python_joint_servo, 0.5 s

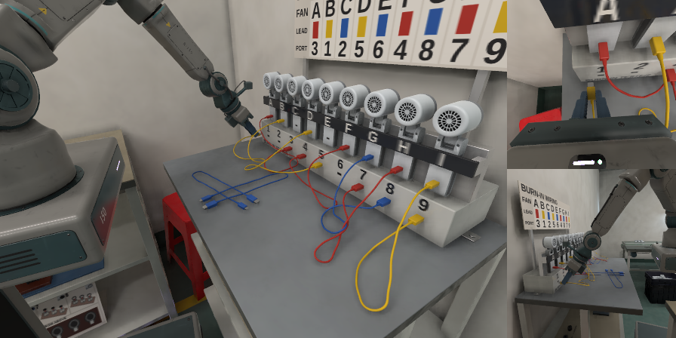R joints -62 57 -27 98 25 1 17, 578 375 858, 56 10 -82, 17 -99 0, 15. Torso joints 583. Camera 310 -468 1173, 26 85 -46, 94 -32 -7
arm.servo_j([-1.078, 0.996, -0.476, 1.715, 0.441, 0.010, 0.295])
arm.gripper.move(0.015)
torso.move(0.583)

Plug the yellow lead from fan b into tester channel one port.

arm.servo_j([-1.003, 0.986, -0.423, 1.737, 0.411, -0.032, 0.264])
arm.gripper.move(0.000)
